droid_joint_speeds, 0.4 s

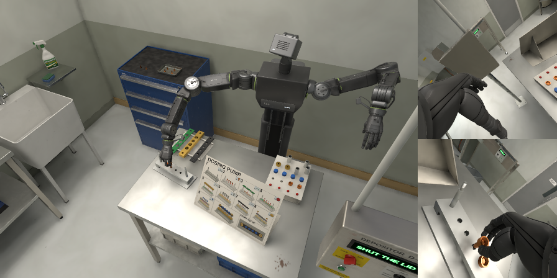R joints 90 70 -117 68 114 -29 -21, 562 -516 990, 1 -1 -100, 99 13 1, 15, tips 12 25 104, 20 52 105, 5 53 105, -9 36 47, -19 36 43. L joints 37 117 -17 118 108 -64 19, 391 412 1303, 0 0 -100, -100 0 0, 81, tips 13 10 103, 18 -89 104, 3 -90 105, -11 -90 102, -24 -88 86. Torso joints 836. Base. Camera 1384 92 2197, -64 -27 -72, -34 94 -5

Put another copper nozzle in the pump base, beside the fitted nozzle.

[-0.19, -0.06, 0.07, -0.10, 0.13, 0.09, -0.14, 0.99, 0.000, 0.000, 0.000, 0.000, 0.000, 0.000, 0.000, 0.000, 0.000, 0.000, 0.000, 0.000, 0.000, 0.000, 0.000, 0.00, 0.00, 0.00, 0.00, 0.00, 0.00, 0.00, 0.00, 0.000, 0.000, 0.000, 0.000, 0.000, 0.000, 0.000, 0.000, 0.000, 0.000, 0.000, 0.000, 0.000, 0.000, 0.000, 0.000, 0.000, 0.000, 0.000]
